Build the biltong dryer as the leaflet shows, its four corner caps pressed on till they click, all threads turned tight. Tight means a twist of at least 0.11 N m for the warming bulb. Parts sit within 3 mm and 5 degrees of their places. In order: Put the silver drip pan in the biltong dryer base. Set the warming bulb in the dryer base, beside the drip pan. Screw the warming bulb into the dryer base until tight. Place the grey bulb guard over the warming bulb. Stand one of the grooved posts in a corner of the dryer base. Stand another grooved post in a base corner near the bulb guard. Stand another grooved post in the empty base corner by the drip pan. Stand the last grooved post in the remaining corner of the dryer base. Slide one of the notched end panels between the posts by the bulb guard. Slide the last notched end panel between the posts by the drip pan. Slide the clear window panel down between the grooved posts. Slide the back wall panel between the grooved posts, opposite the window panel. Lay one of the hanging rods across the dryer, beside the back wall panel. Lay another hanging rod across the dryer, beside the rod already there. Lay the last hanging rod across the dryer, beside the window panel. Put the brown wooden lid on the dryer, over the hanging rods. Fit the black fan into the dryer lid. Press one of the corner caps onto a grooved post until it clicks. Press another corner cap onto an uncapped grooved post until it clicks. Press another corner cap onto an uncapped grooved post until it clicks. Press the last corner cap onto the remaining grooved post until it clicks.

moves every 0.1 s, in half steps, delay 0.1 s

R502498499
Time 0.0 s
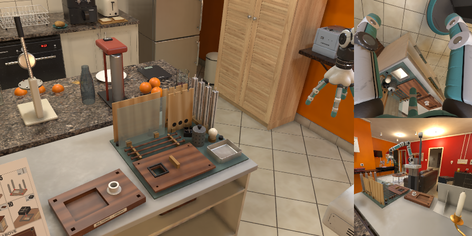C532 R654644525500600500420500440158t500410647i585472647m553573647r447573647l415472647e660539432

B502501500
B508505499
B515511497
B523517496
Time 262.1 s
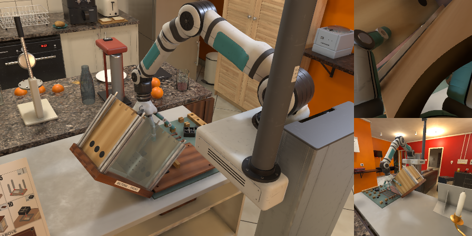C532 R473699540508596475450526583125t500430647i613463629m542557647r458557647l387463629e517565506

R501502499t500510501
R501500499
R501498499504498501500t500509501
R500496497504500501500t500508500
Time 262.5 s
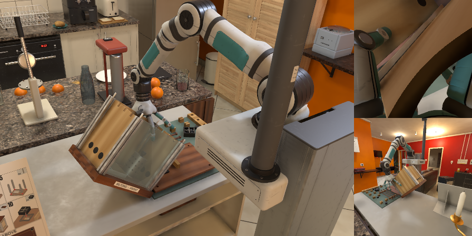C532 R473698540508597476451525583125t500431647i613463629m542557647r458557647l387463629e517564505

R500494497507500501500t500507500
R499494496508498500500
R499494496508498500500t500507500
R500494497508498500500t500506500
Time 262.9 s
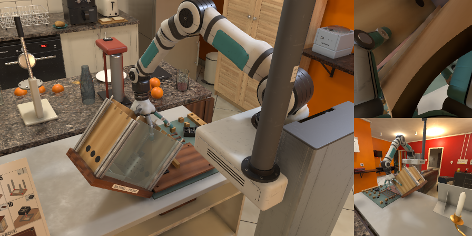C532 R472697539509597477453524585125t500431647i613463629m542557647r458557647l387463629e517562504

R500496497508498500500
R500496497508496500500t500506501
R499494496510496499500t500506501
R500496494510496499500
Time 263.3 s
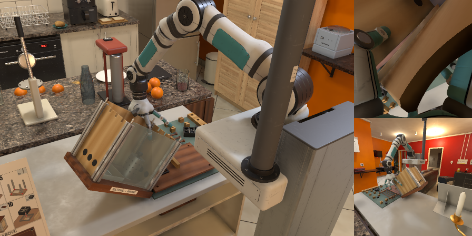C532 R470695538510598481455522587126t500429647i613463629m542557647r458557647l387463629e516560502

R501496496
R506500497506496500500
hold
hold
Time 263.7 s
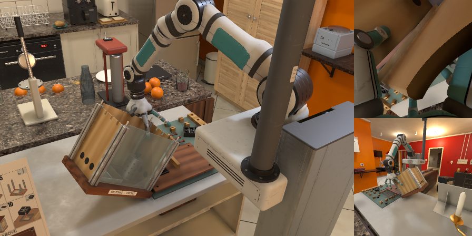C532 R469694537511598483457520588126t500429647i613463629m542557647r458557647l387463629e515559500

hold
R507502499506494503500
R504500499507494501500
R501496496510494499500t500506500
R499494493510496499500
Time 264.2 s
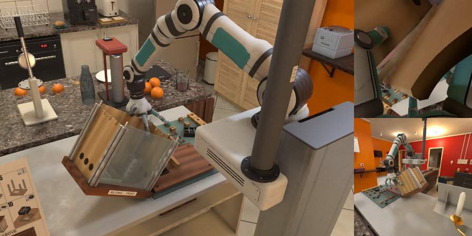C532 R469693537512598485457519588126t500429647i613463629m542557647r458557647l387463629e515558500

R497492492513496499500
R497492492513496499500
R496494490511494497500t500508501
R496496490514494497500t500509501
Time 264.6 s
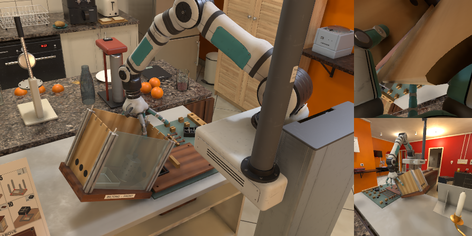C532 R466690535514599490459515590128t500426646i613463629m542557647r458557647l387463629e514556496

R497496492514494497500t500510501
R497496492514494497500
R499498493516494499500t500512502
R497498492516494499500t500513502
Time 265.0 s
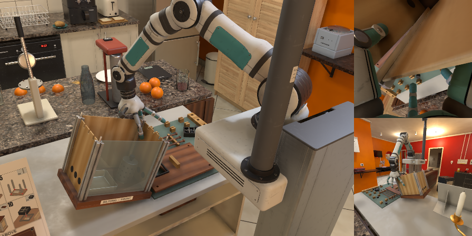C532 R463687532518598496461511592129t500424645i613463629m542557647r458557647l387463629e512555493

R497500492514492497500t500516502
R500502494514490497500t500517502
R501502493514490497500t500518502
R501502493513490496500t500519502
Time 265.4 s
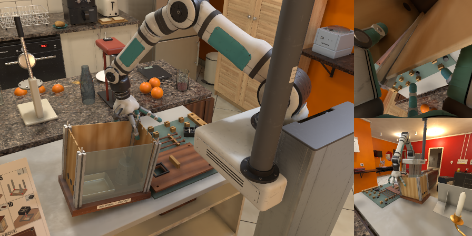C532 R459686530520598501463507593129t500424646i613463629m542557647r458557647l387463629e510554489

R501504493511488494500t500519502
R501504496511488494500t500519502
R504506499510488496500t500519501
R508506500508488497500
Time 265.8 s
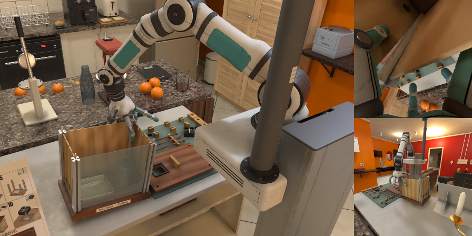C532 R457685527524597505464505593127t500427647i613463629m542557647r458557647l387463629e508555487

hold
hold
hold
Rt500518501
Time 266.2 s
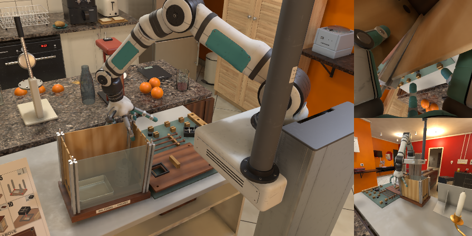C532 R456684526525597505464504593127t500428647i613463629m542557647r458557647l387463629e507555486

hold
hold
R513506507508488497500t500518500
R510506504
R507506501508488497500
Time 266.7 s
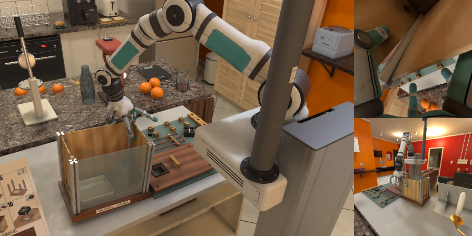C532 R456684526526596506464504593126t500428647i613463629m542557647r458557647l387463629e507556486

R507504501510488496500t500517500
R508504503510486496500
R508504503508486494500
R508504503508488494500t500516501
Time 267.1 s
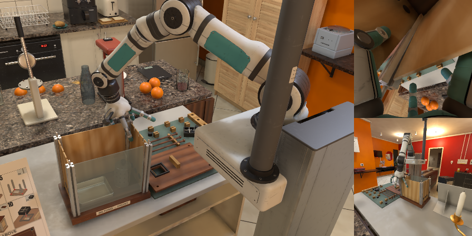C532 R454684525528595509464502593126t500430647i613463629m542557647r458557647l387463629e505557484

R508504503508488494500t500515501
R510504501508488494500
R507504501508488494500t500514501
R506504500507488496500
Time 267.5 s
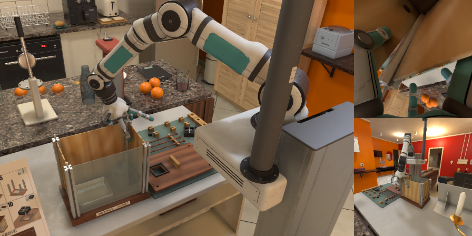C532 R453684524532594511463501593125t500431647i613463629m542557647r458557647l387463629e503558483

R504502499507490496500t500512500
R503502497508490494500t500510500i499500501
R499502496t500509500
R497502494507492496500t500507500
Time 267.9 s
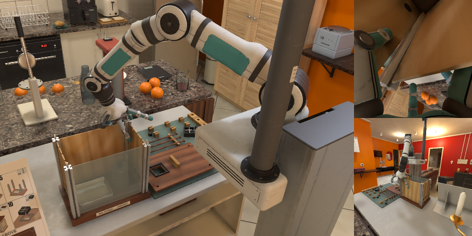C532 R453684524535592515462500592123t500433647i613464629m542557647r458557647l387463629e502560481

R497500494507494496500t500503500
R497498492506496494500t500501500i500499500
R496496490504496496500t500498500
R493498490504496496500t500494500i500498500
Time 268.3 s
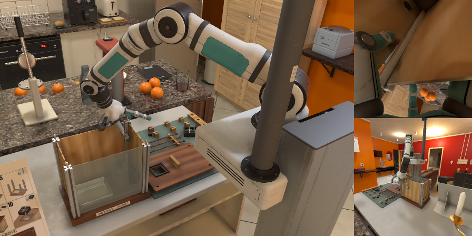C532 R452684523538591519460498592120t500438647i612464630m542557647r458557647l387463629e500562480

R494498492504498496500t500492500i500499500
R496498493504500496500t500493499
R496496493504500496500i499501501
R496498493504500496500i500501500
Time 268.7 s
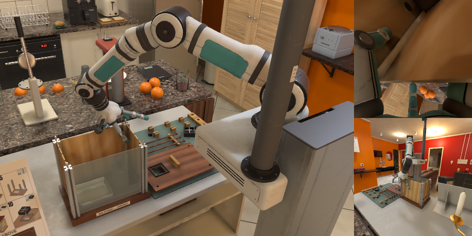C532 R450684522541589522459497591125t500431647i612463629m542557647r458557647l387463629e498564478

R494498492503500497500i501500499
R496498493503500497500
R497498494503500497500
R497500494503500497500
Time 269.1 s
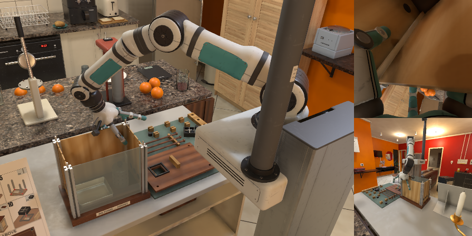C532 R448684520543587524459496591126t500429646i612464629m542557647r458557647l387463629e497567476

R499500496503498497500
R501498496
hold
R504496499500500500500
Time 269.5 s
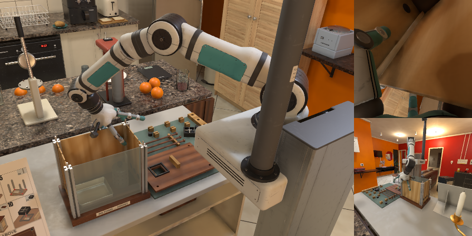C532 R447684519545586526458495591126t500429646i613464629m542557647r458557647l387463629e496569475

R503498500
hold
hold
R500492503
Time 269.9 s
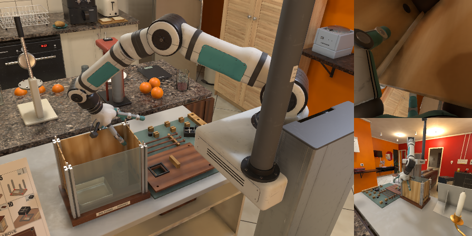C532 R447684519545585526458495591126t500429646i613464629m542557647r458557647l387463629e496569475

R499486507i500499499
R499476507i500499500
R500468506
R501462504
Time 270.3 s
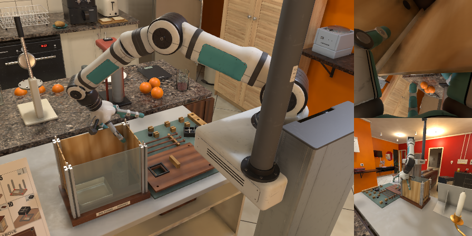C532 R446681521545586526458495591126t500429646i613463629m542557647r458557647l387463629e496568476

R501460501499500501500i499501501
R500454500497500503500
R497450500497500506500
R496448499496498507500
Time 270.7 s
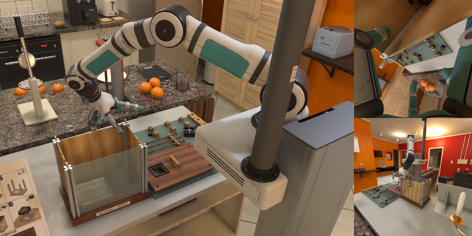C532 R445672521544587525458495591126t500429646i612464630m542557647r458557647l387463629e498563475

R497448497493498510500
R497450494491498514500
R497452492489496517500
R497454489487494521500
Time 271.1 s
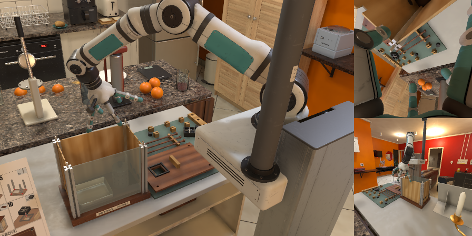C532 R444662520535591521457496590126t500429646i612464630m542557647r458557647l387463629e503553475

R497456486486494523500
R496460479486496523500
R493464470486496520500
R489468452489496517500
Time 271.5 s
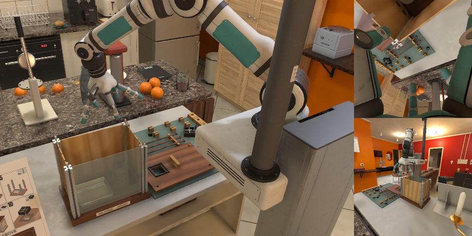C532 R442653516519597512454498589126t500429646i612464630m542557647r458557647l387463629e510542474

R485470434490496516500
R482474414491498511500
R480478404494498508500
R478480401494498508500
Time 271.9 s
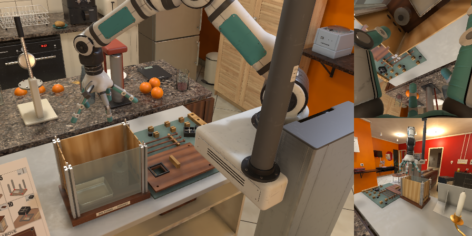C532 R437648501509599506452499588126t500429646i612464630m542557647r458557647l387463629e515534469

R478478404493498510500
R480478407494498508500
R482480411494498508500
R485486428494500506500
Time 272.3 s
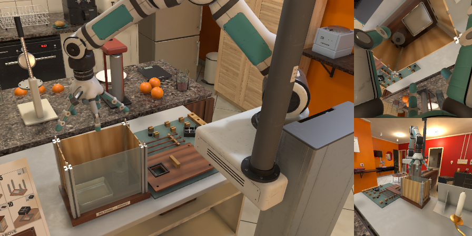C532 R431644480503600503450499587126t500429646i612464630m542557647r458557647l387463629e516530460

R489488449496500504500
R496492473
hold
hold
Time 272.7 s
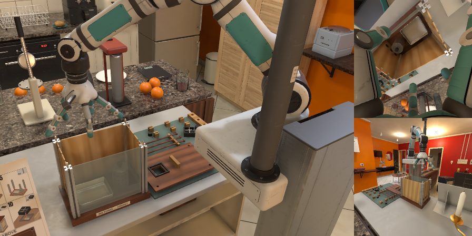C532 R429642470500600501450500587126t500429646i612464630m542557647r458557647l387463629e517529456

hold
R525504511t500504500m498497500r502497500
R549510524t500507500m496494500r504495500
R568514540t500510500m494492500r506492500
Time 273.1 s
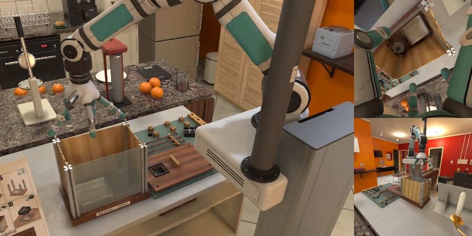C532 R432643472500600501450500587123t500431646i612464629m541556647r459556647l387463629e518528456

R573512548t500509500m494491500r506491500
R573512554t500507500m493491500r507491500
R572512555t500505500m493491500r507491500
R572512558t500504500m493490500r507490500
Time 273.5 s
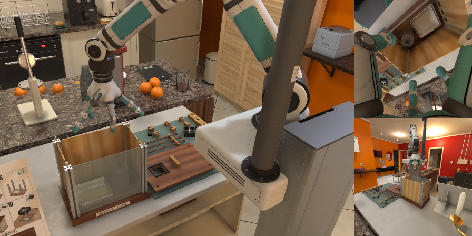C532 R447646483500600500450500587099t500442646i612464629m533546647r467546647l387463629e525523460

R571510560500500500500t500506500m493490500r507490500
R569508561t500508500m493490500r507490500
R568508562t500510500m493490500r507490500
R568510562t500511500m493490500r507490500
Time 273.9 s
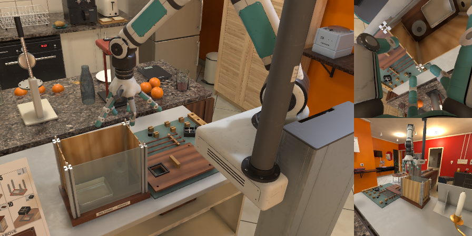C532 R461649496500600500450500587075t500450646i612464629m525534647r475535647l387463629e532520464

R566512561t500511500m493490500r507490500
R565514562t500511500m493491500r507490500
R562518562t500511500m493491500r507491500
R559528562t500511500m493490499r507491499
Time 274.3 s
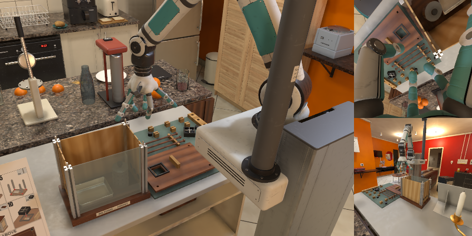C532 R475652510500600500450500587047t500463646i612464629m517523647r483523647l387463629e537519470

R555536561t500511500m497495499r504495499
R548544559t500511500m497495499r503495499
R541552555t500511500m497497500r503496500
R532562552t500502499m497497499r502497499l501500501
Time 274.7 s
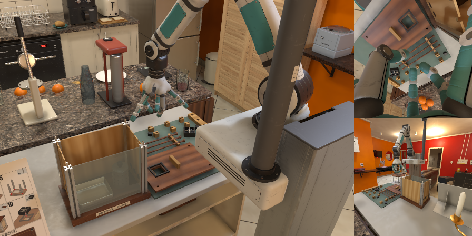C532 R486661523500600500450500587026t500477647i612464629m512516646r488516646l387463629e538521478

R524568547t500501500m500500501r500500501l499500500
R515574541t500502500m500499500r501499500
R508578534t500504499m499498499r501498499l501500501
R501582530t500508496i495502504m495494496r505494496l503501503
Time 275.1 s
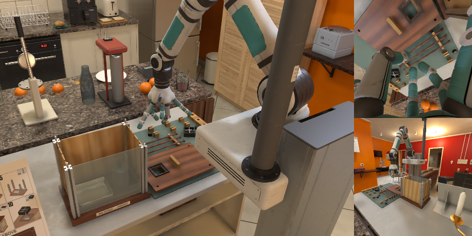C532 R490677533500600499450501587021t500481646i612464630m511515647r489515647l387463629e533530489

R497582525t500501500i501500500m499500500r500499500l500500499
R493584521t500502499i500499500m499499499r501499499l500500499
R487584518t500505498i496501503m498497498r502496498l502501502
R484582516t500498502i501499499m502502502r499502502l497499497
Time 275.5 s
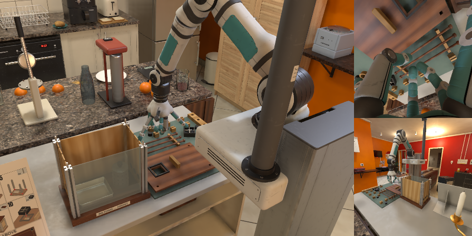C532 R488695539500600500450501587013t500485645i612463630m508512645r492512645l391464633e526544499

R483578511t500499501i501500499m501501501r500501501
R486562506t500502499i499501501m498498499r502498499l499500499
R487544501t500498501i502500498m501502501r498502501l496499496
R484522496l496499496
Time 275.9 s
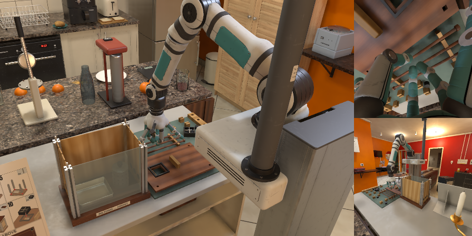C532 R484711541500600500450501587011t500487644i610464631m508511645r493510645l391465633e520558504

R483506491m502503502l496499496
R483498491r499502501l497499498
R489498491499500501500
R492498491l496499496
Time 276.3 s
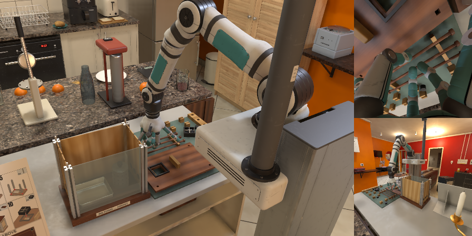C532 R480713539500600500450500587018t500483646i613464629m510514646r490514647l390464632e517562504

R492498491i499500501l498499498
R489498491
R489500491i502500499
R487500490i505500497
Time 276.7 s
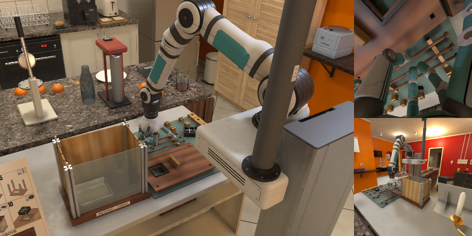C532 R478713538499600499450501586018t500483647i606464635m510514647r490514647l387463629e516562503

R486500489i507501495
R486500489i511500492
R484502487i515500488
R483502489i519499485
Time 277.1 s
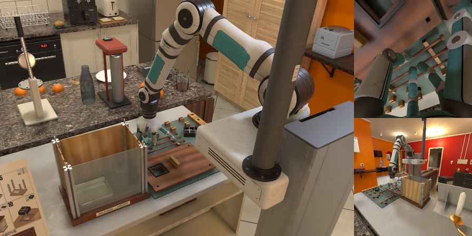C532 R476712537499600498449501586018t500483647i597465641m510514647r490514647l388463629e515562502

R482502487i522499483
R484504487i525499480
Ri528498478
Ri529498477
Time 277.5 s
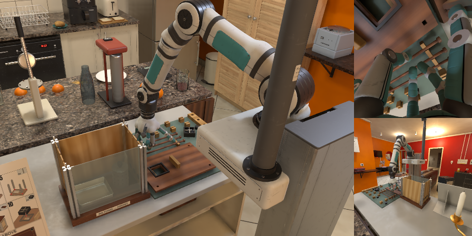C532 R474712536498600498448501586018t500483647i592465643m510514647r490514647l388463629e515563502

Ri532498474
Ri533498473
Ri535497468
R492502492i536497466
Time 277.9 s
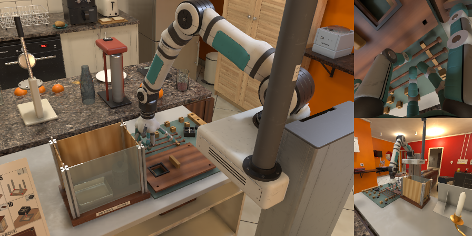C532 R475713536498600498448501586018t500483647i594465643m510514647r490514647l388463629e514563502

R499502496i537497466
R507500501i537496463
R514498506i535494461
R516494507i531493463
